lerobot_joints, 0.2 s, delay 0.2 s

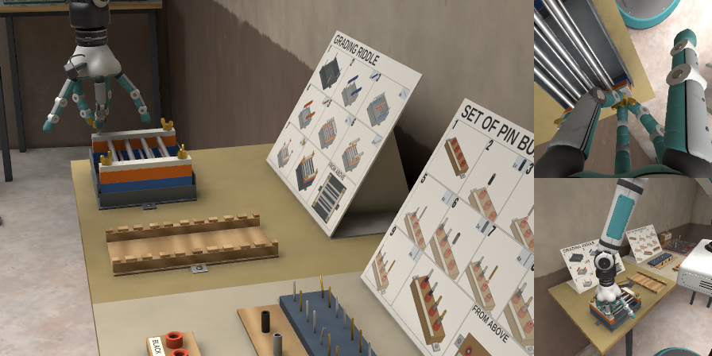R joints -42 40 118 0 22 -49, 390 302 112, 0 0 -100, -2 100 0, 10, tips 0 -13 147, 100 -33 140, 8 11 147, -8 9 146, -89 -29 145. Torso joints 861. Base. Camera 90 -1390 578, 34 88 -33, 93 -36 -1
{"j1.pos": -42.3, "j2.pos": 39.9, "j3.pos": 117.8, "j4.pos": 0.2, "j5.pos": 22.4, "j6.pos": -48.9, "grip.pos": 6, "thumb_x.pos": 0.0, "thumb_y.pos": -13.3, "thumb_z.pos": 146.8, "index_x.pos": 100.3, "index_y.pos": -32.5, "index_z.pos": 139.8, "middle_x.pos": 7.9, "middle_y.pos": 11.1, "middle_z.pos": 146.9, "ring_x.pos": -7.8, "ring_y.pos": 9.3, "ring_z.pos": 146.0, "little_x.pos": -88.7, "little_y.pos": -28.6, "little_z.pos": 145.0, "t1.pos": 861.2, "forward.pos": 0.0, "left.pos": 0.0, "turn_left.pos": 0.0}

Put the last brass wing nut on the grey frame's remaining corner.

{"j1.pos": -42.3, "j2.pos": 41.2, "j3.pos": 117.0, "j4.pos": 0.2, "j5.pos": 21.9, "j6.pos": -48.8, "grip.pos": 0, "thumb_x.pos": 1.0, "thumb_y.pos": -2.1, "thumb_z.pos": 140.7, "index_x.pos": 100.1, "index_y.pos": -32.4, "index_z.pos": 140.1, "middle_x.pos": 1.7, "middle_y.pos": 1.1, "middle_z.pos": 140.3, "ring_x.pos": -3.1, "ring_y.pos": 2.7, "ring_z.pos": 141.4, "little_x.pos": -88.8, "little_y.pos": -28.5, "little_z.pos": 145.0, "t1.pos": 861.2, "forward.pos": -0.1, "left.pos": -0.1, "turn_left.pos": 0.0}
